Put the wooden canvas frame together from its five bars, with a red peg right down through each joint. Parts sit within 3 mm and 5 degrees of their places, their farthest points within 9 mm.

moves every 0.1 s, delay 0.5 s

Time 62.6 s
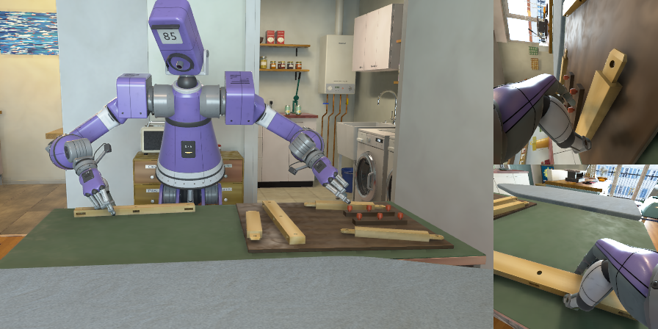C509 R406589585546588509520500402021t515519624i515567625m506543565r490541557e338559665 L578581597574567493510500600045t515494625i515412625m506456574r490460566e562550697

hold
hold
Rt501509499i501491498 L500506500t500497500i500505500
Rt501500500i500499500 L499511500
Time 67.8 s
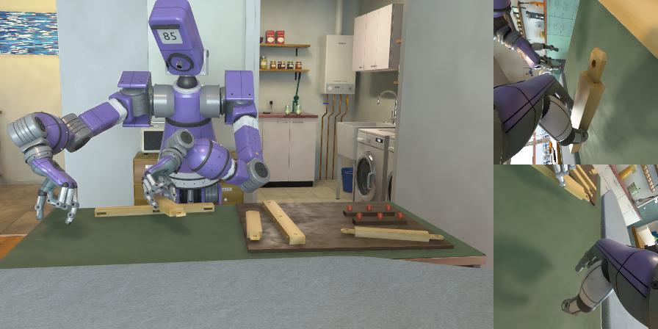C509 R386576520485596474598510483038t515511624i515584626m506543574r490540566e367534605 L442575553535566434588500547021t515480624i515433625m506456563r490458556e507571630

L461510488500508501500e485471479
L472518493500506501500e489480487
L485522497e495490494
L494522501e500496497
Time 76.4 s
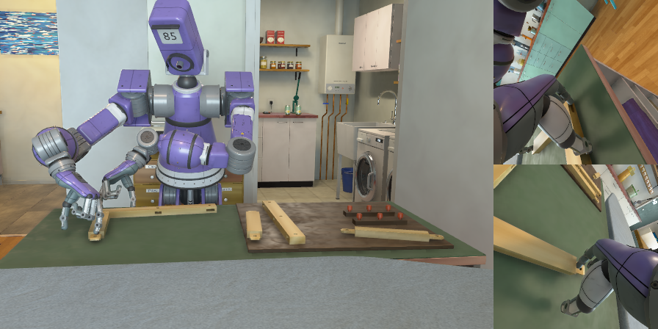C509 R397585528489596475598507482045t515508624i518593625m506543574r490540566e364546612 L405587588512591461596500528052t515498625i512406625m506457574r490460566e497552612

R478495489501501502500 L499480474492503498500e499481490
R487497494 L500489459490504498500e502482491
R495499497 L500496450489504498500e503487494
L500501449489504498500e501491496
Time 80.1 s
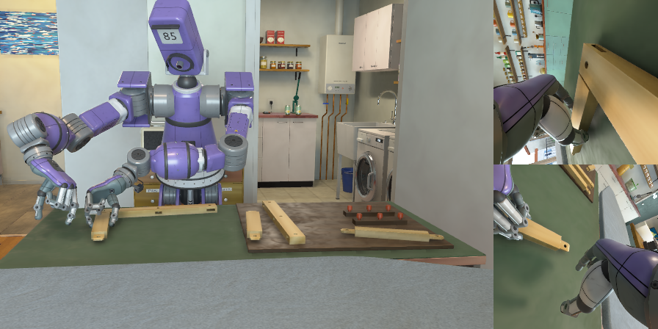C509 R386576519485596475597510480042t515508624i515586625m506543574r490540566e368534605 L403589550516565426598500521023t515482625i515432626m506457574r490460566e491549611

R497500501499500500500 L500500499m500500497r500499497
R491501503499499500500 L501500497
R481502508498497500500 Li508541479m500500497r500499497
R469503515497495499500
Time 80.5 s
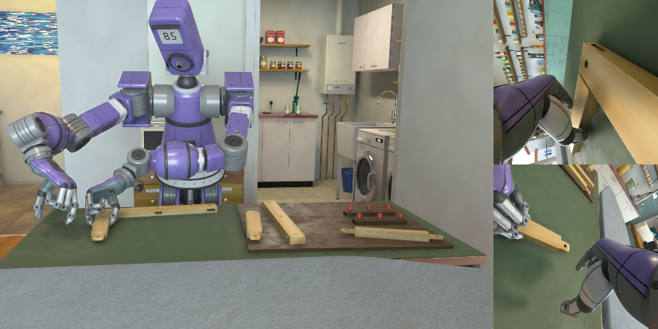C509 R386576519485596475597510480042t515508624i515586625m506543574r490540566e368534605 L403589550516565426598500521020t515480624i515434625m507456571r490460562e491549611

R464503524495494498500 Lm500500497r500499498
R465502535494492498500
R473502544494491499500
R483501549495492499500e459511550 L500500500m500499499r500499499
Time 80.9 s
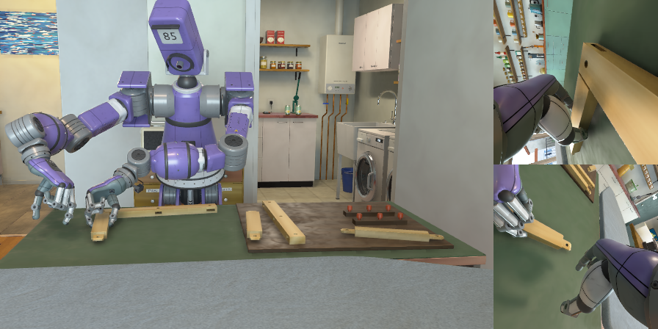C509 R381576521485595473598510482042t515508624i515586625m506543574r490540566e365536607 L404589550516566426598500521020t515479624i515433625m507456567r490459558e491549611

R491501552495492498500
R494501554495492498500
R498501554495492498500
R503501552495492498500e471480553
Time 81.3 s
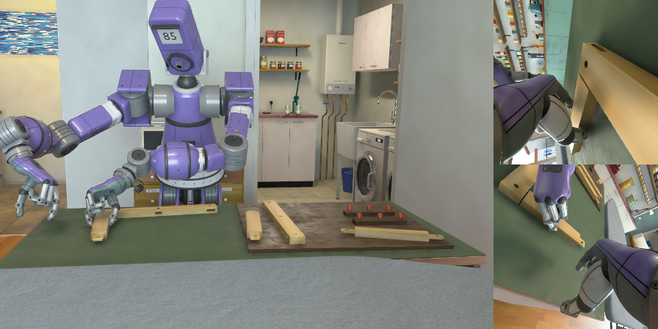C509 R369577532490593465599507491042t515508624i515586625m506543574r490540566e353540616 L404589550516566426598500521020t515479624i515433625m507456564r490458556e491549611

R516502546495491498500e476473544
R532503536495490498500e486480528
R540504525495491498500e495494514
R542505517496493498500e500504506
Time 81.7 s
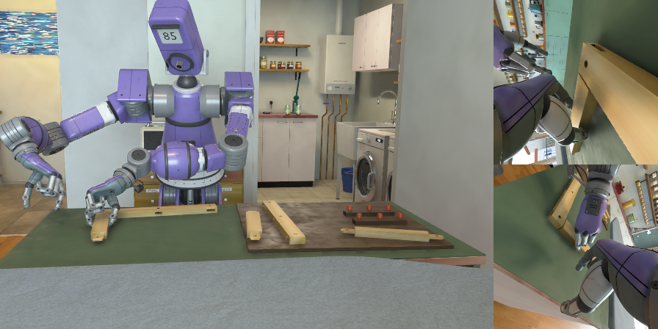C509 R365577557497589455600505503042t515508624i515586625m506543574r490540566e333542646 L403589550516565426598500521020t515479624i515433625m507455563r490457556e491549611

R533509510497495498500
R517514504
R506516502
R501514501500499500500
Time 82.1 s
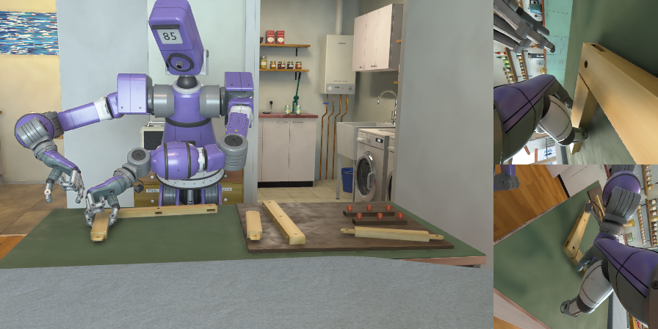C509 R377578573505585448599504516042t515508624i515586625m506543574r490540566e326534659 L404589550516565426598500521020t515479624i515433625m507455563r490457555e491549611

R500510501501499500500
R499510502
R498512502502501501500
R498513502502501502500i503501501
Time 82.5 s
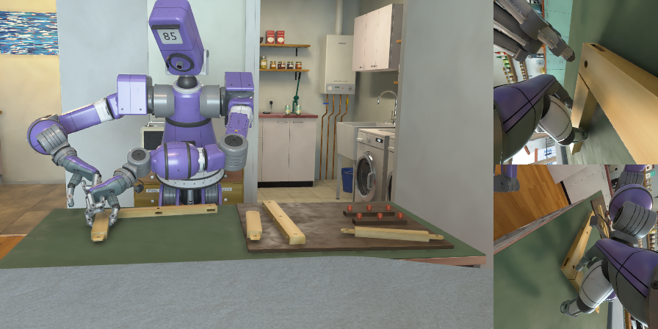C509 R386583576509584446598503521042t515508624i515586625m506543574r490540566e327537660 L404589550516565426598500521020t515479624i515433625m507455563r490457555e491549611

R498514503i504501501 L500501498
R498514504 L500500496500499500500
R498514505i505500501 L501500494500498500500
R499514506503499504500 L502500491
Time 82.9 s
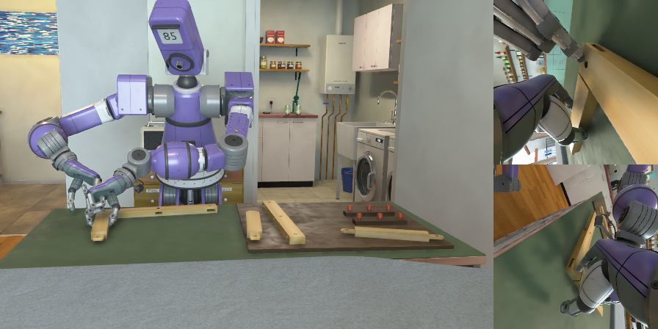C509 R386585576510584446598501521041t515508624i512586625m506543574r490540566e328540660 L404589550516565426598500521020t515479624i515433625m507455563r490457555e491549611

R499514507i506499501 L502500491500498500500
R498514508i507499501 L502500491
Ri507498501 L502500490
Ri508497501 L502500489500499500500
